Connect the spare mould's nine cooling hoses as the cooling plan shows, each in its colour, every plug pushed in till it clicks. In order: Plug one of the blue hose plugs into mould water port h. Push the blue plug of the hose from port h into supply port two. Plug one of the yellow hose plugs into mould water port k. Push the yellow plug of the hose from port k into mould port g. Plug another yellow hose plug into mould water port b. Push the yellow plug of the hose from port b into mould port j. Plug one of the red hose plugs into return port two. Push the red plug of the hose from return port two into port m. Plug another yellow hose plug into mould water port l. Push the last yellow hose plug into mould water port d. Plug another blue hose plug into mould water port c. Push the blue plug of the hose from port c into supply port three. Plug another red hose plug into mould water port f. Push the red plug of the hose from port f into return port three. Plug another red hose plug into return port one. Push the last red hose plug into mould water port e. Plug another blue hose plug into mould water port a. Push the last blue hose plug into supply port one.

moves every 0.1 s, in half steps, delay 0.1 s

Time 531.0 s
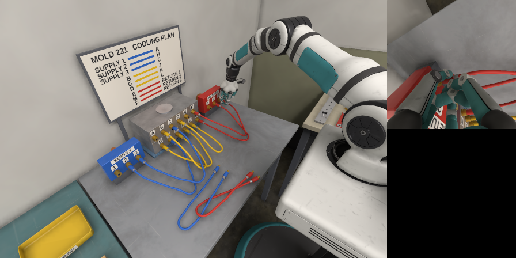C539 R541650497486599509448500415015t500490648i485504619m507516650r489515650l521507591e573540404

R487496507
R484496510502498501500
R484494510
R480492511
R478492512
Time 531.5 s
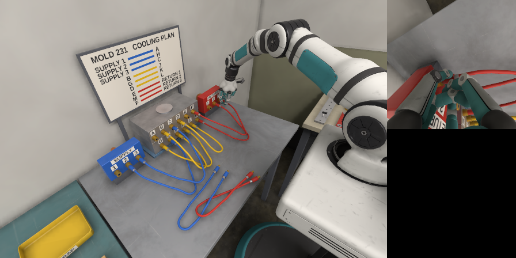C539 R540649498486599508449500414015t500490647i485504619m508517650r490515650l521507591e572542404

R480494511
hold
R485494506502500501500
hold
hold
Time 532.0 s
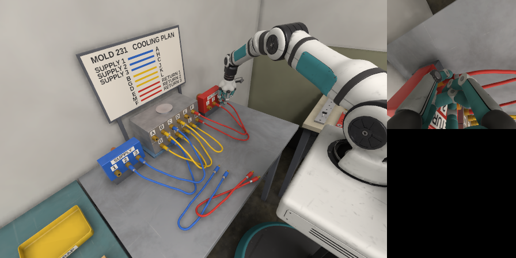C539 R539649499486599508448500414015t500490647i485504619m509517650r491515650l521507591e572544405

R494496500
R500498494
R504498491
R506500490
hold
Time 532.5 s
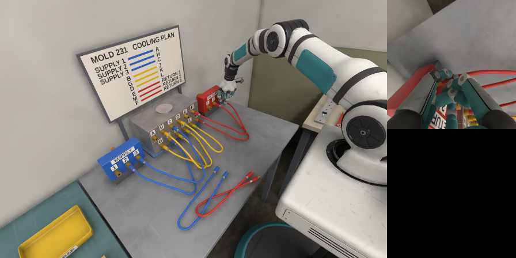C539 R539649498486599509448500414015t500490648i485504619m507516650r490515650l521507591e572542404

hold
Rt500505495m502502500r500500498
R504498493t500488501m504504500r496507500
Rt500487501m506505500r497507500
Rt500486502m507504500r497507500
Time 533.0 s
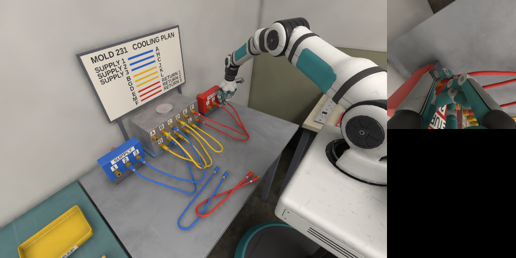C539 R540649498485598509449501414019t500488647i485504619m507518650r488516650l521507591e572541404

Rt500488500m502501500r497504499
Rt500499498m500498499r500500498
Rt500504497m500497498r502496497
Rt500506498
Rm501499498
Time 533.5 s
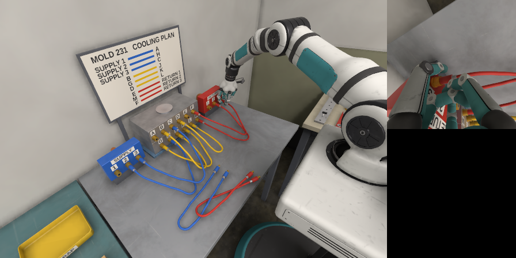C539 R540649497485599509448500414033t500475647i485504619m512519649r486521648l521507591e572541404

Rt500500501
hold
hold
hold
R510468489
R517442477500502500500
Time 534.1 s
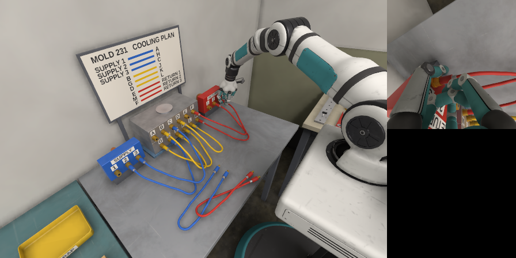C539 R540649497485599509449500414029t500477647i485504619m513519647r487518647l521507591e572541404

R517446451500510500500
R509468421500520500500
R503480403500528500500
R501488388498538499500
R499496379498544499500
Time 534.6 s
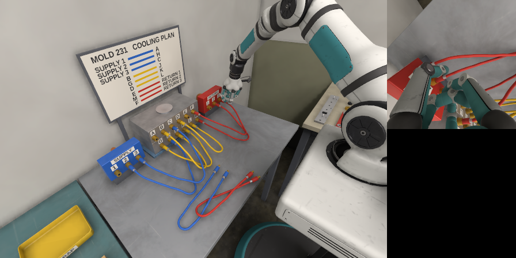C539 R543639479487598512434501425029t500477647i485504619m513518647r487518647l521507591e574518394

R498498377498548500500
R499498379498552500500
R499498381498556499500
R500500383496558499500
R499500387496558501500
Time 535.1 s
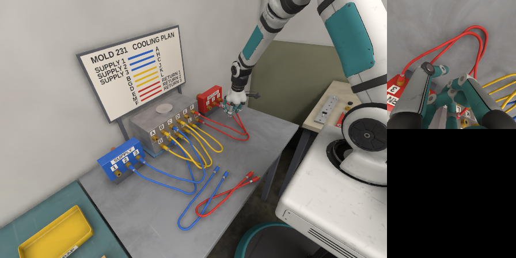C539 R543639446494599516406500465029t500477647i485504619m513518647r487518647l521507591e572500377

R499500389498556500500
R499498389498556500500
R499498389498558500500
R500498391498558500500
R499500389496556501500
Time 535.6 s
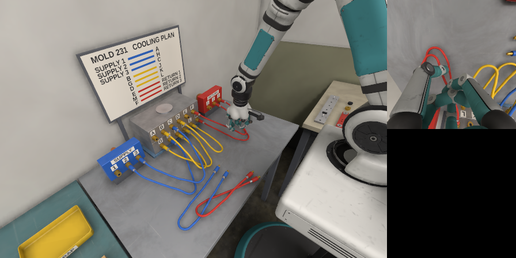C539 R543639416502599516402499518029t500477647i485504619m513518647r487518647l521507591e570490362

R499500387496554501500
R495500388498554500500
R488504396499552502500
R486516401499546502500
R500534399498538500500
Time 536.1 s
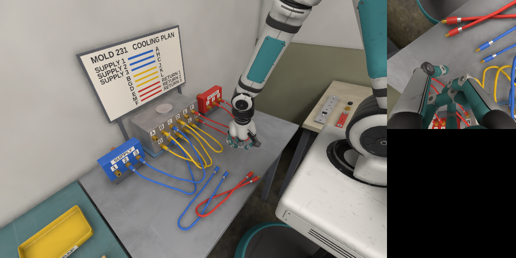C539 R540639386508599513422498562029t500477647i485504619m513518647r487518647l521507591e567485349

R515548403498532500500
R518554438497520503500
R512552474497510503500
R507532494
hold
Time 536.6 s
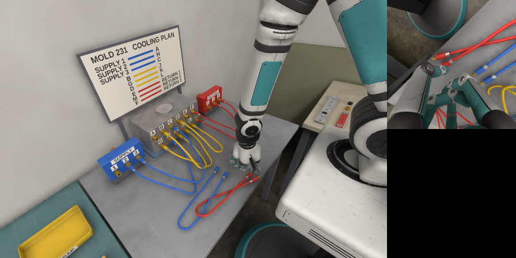C539 R542651369510599510436499577029t500477647i485504619m513518647r487518647l521507591e556490349

hold
hold
hold
hold
R503500505
hold
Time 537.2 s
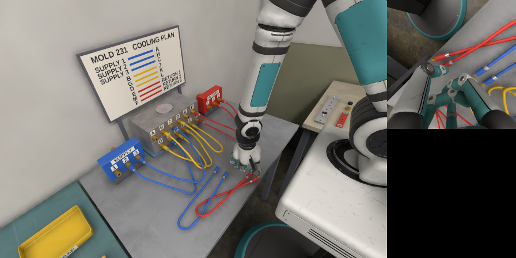C539 R543652369510599509436499577029t500477647i485504619m513518647r487518647l521507591e555491350

hold
hold
R507518502502500500500
R510540506
R510548506
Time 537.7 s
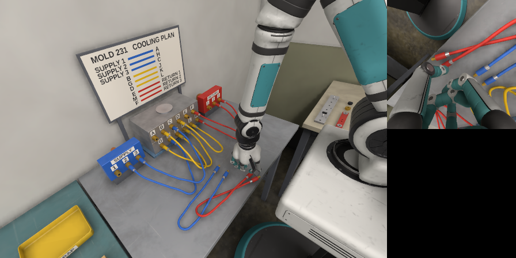C539 R543654370510599510436499577029t500477647i485504619m513518647r487518647l521507591e553492352

R507542504
R507528502
hold
hold
R504498499500498500500
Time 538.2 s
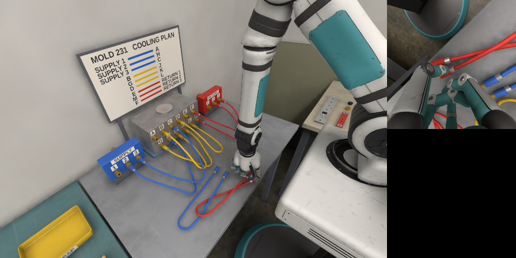C539 R544664371510599510436499577029t500477647i485504619m513518647r487518647l521507591e546500358

hold
hold
R500500502
R501502504
R501504504
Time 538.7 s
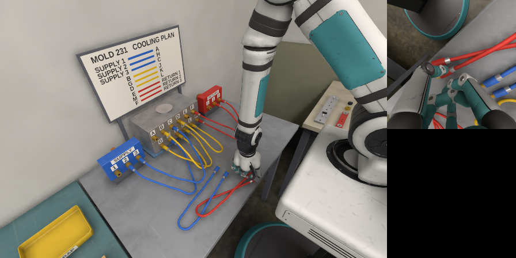C539 R544664371510599510435499576029t500477647i485504619m513518647r487518647l521507591e546500358

R499504504
R498504507t500502499
R500506506t500503498
R501506504t500504497
R502504501t500501499
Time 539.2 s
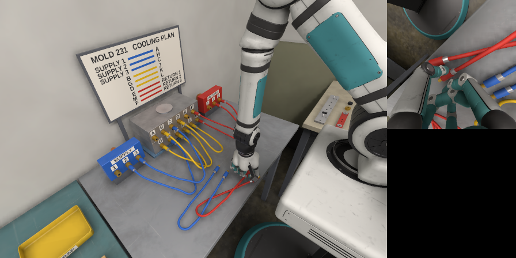C539 R544665372510599510435499576028t500479646i485504619m513518647r487518647l521507591e545502360

R504502499
R505500495t500497502
R507500494m501500500
hold
Rm502500500
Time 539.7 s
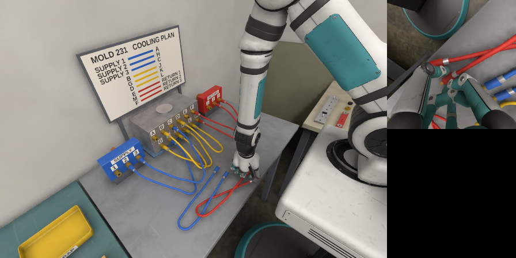C539 R544666371510599510435499576028t500478646i485504619m513518646r487518647l521507591e544502360

Rm502500501
Rm502500501
hold
Rt500510500m499497501r504494500
Rm496494500
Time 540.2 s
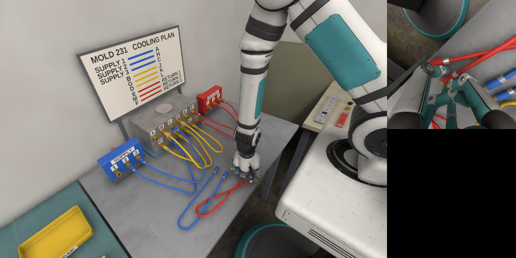C539 R544666372510599510435499576028t500478646i485504619m513518647r487518647l521507591e545502360

Rm496494500r504494500
Rt500505499r504494499
Rt500508498m498497499r504493499
Rt500511496m498497499r504493499
Rt500516492r504492498
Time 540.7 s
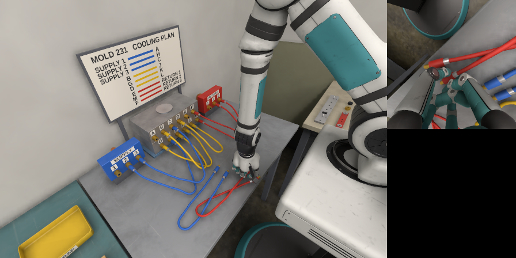C539 R544666371510599510435499576017t500486648i485504619m510514647r490515649l521507591e545502360

Rt500515491r505488495
Rt500512493r505486494
Rt500508495
hold
hold
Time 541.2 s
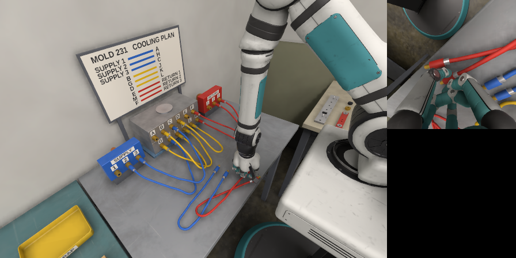C539 R544666371510599510435499576016t500487648i485504619m510514648r490515650l521507591e545502360

Rt500519489m494491496r506490495
Rt500526484m491487492r509486492
Rt500525484
Rr509484491
Rt500522485r509483490
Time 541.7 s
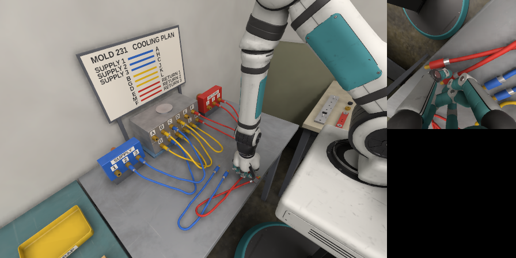C539 R544666371510599510435499576015t500490647i485504619m509515648r491516651l521507591e545502360

hold
hold
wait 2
R507486513
R511470528
R511464543500496500500
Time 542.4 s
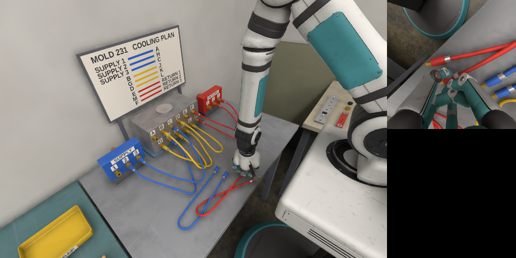C539 R545664373510599510435499576016t500490647i485504619m509516648r491516651l521507591e546501360

R509468553500492500500
R506470558500490500500
R517470560500486500500
R543470555501480498500
R561470553501474498500
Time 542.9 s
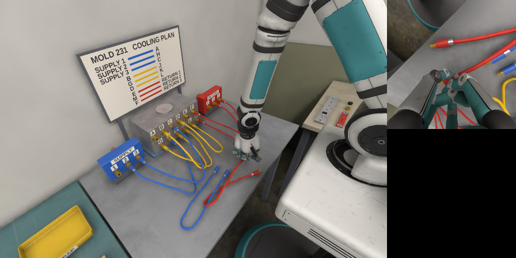C539 R548655388509599511428499570016t500491647i485504619m509517649r490517651l521507591e558495362

R568470551502472500500
R567470553502476500500
R560470557501480498500
R555470563501484498500
R554470567
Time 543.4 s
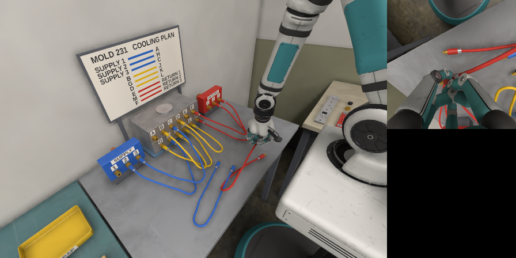C539 R565648403507599514415499553016t500491646i485504619m509517649r490517651l521507591e573490364

R555468571
R553468571
R552470569
R549472566
R539478550
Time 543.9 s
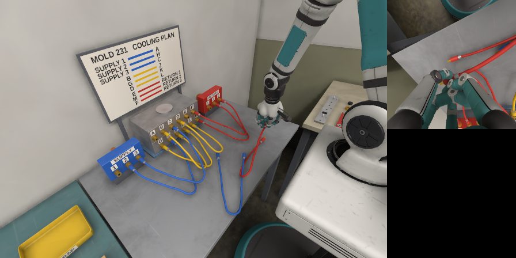C539 R580640422507599514414499551016t500491646i485504619m509517649r490517651l521507591e584489366

R520488524
R505496505
hold
hold
hold
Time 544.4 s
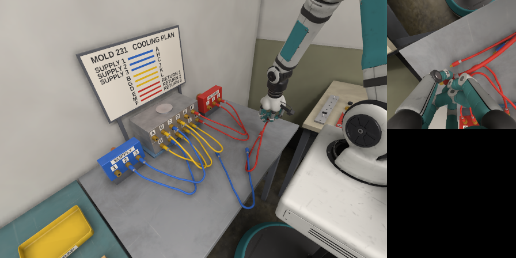C539 R583638427507599514414499551016t500492646i485504619m509518649r490518651l521507591e587489367

hold
R500498498
R499498496
hold
hold
hold
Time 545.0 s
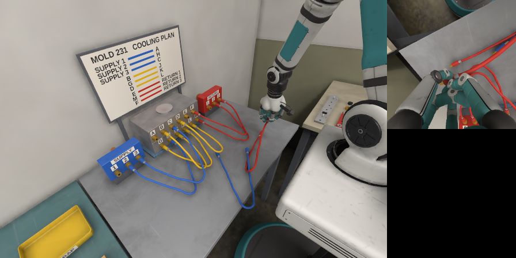C539 R583638427508599514414499551016t500492646i485504619m509518649r489518651l521507591e587489366

R505478511
R508456523
R509438529
R508428533
R507422529
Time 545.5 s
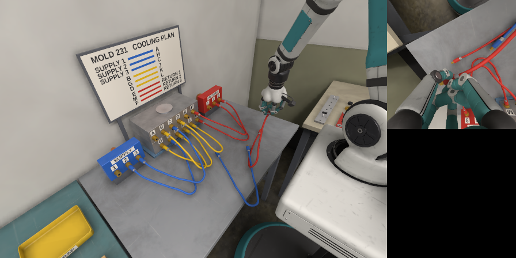C539 R584628432507599514414499551016t500492646i485504619m509518649r489518651l521507591e588486362

R508420523
R506416515
R502416510
R501416506
R501416504
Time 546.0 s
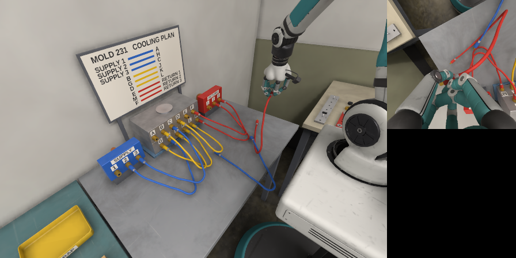C539 R585606437507599514414499551016t500493646i485504619m509518649r489518651l521507591e590481350

R501414504
R500416502
R502422501
R500434502
R500462502
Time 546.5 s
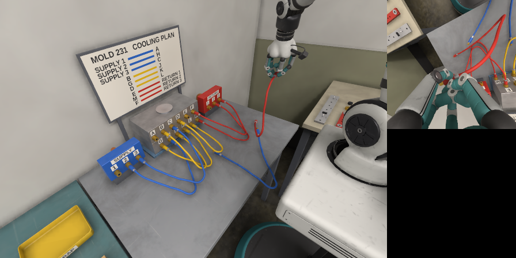C539 R585585438508599515414499551016t500493646i485504619m508518649r489518651l521507591e592478339

hold
R502498500
hold
hold
hold
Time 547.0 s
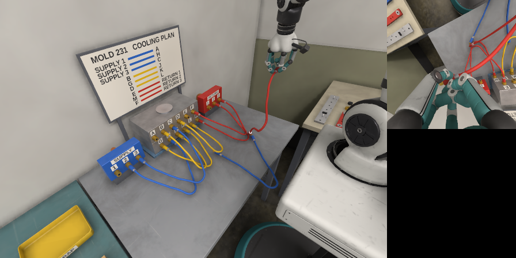C539 R585580439508599514414499551016t500493646i485504619m508518649r489518651l521507591e592478337

R495480495
R487456489499498502500
R476428479499488502500
R468410471500478500500
R460404465500468500500
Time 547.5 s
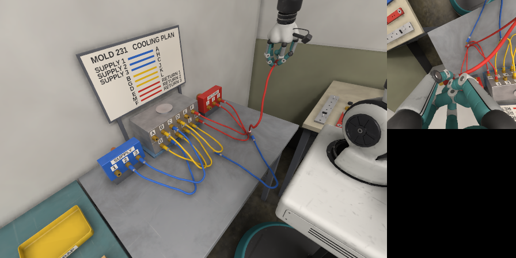C539 R581569436506599514411499545016t500493646i485504619m508519649r489518651l521507591e592477332

R455410460498458500500
R449424453496454501500
R444436450498452500500
R439450445498450500500
R437462439496448501500
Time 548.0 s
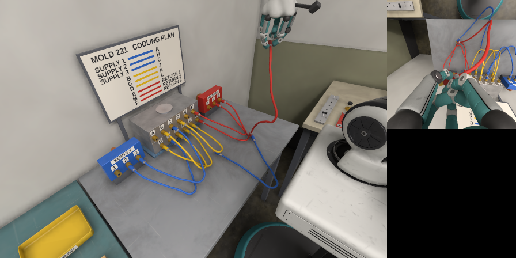C539 R567548423501599515400500506016t500493646i485504619m508518649r488517651l521507591e595476318

R437474437496448501500
R435482436498450500500
R432490434498450500500
R431502437498450500500
R434528449498452500500
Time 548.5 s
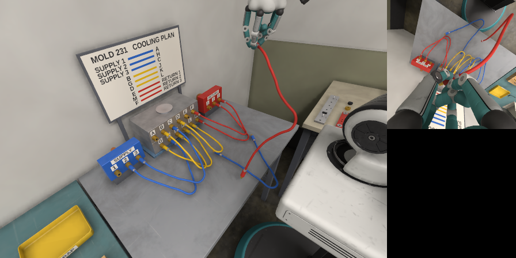C539 R548543405494599513409500459016t500493646i485504619m508519649r488517651l521507591e600477309

R444556466496454501500
R471582501496460501500
R500598533498468500500
R521604552500482500500
R531602558500494500500
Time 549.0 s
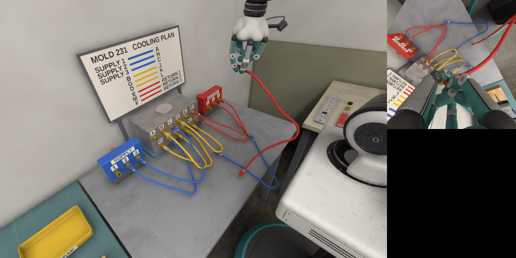C539 R540562404491599509430500429016t500493646i485504619m508519649r488518651l521507591e599477313

R533600560
R534602562
R532602562
R531602560
R533600560
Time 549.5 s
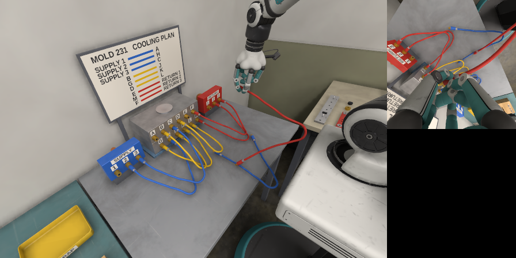C539 R547590420491599508431499428016t500493645i485504619m508519649r488517651l521507591e589477332

R533600560
R526600562
R518600566
R503596571
R489592573
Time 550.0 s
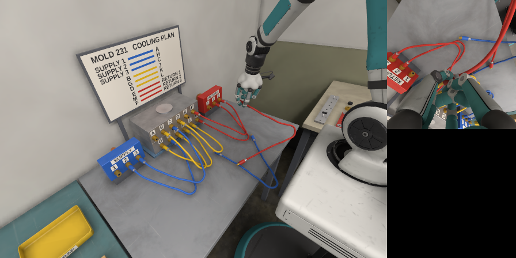C539 R553618437491599508431499428016t500493646i485504619m508518649r488518651l521507591e582485358

R471586575
R455576577
R441566577
R434560576
R430554573
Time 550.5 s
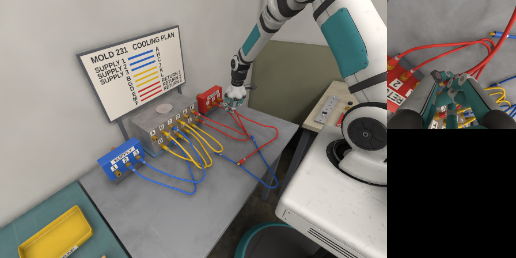C539 R541639458491599508431499428016t500493646i485504619m508519649r489518651l521507591e573504382

R433546570
R444534557
R459520543
R479506522
R493500506
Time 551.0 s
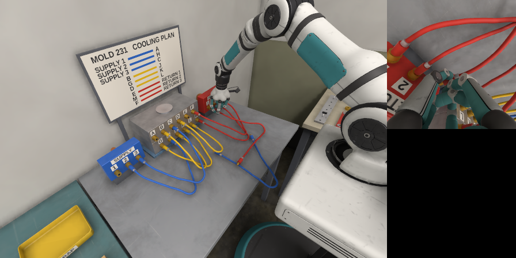C539 R527649473491599508431500428016t500493646i485504619m509518649r489518651l521507591e564523394

hold
hold
R500500502498494499500
R500500506497486497500
R500500506495482495500
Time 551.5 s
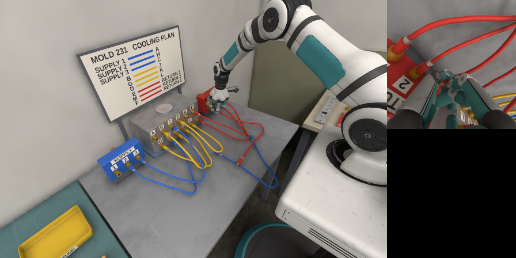C539 R526649474492599507433500426016t500493646i485504619m509518649r489518651l521507591e563525394

R500498506495484495500
R500500502497490497500
hold
hold
hold
hold
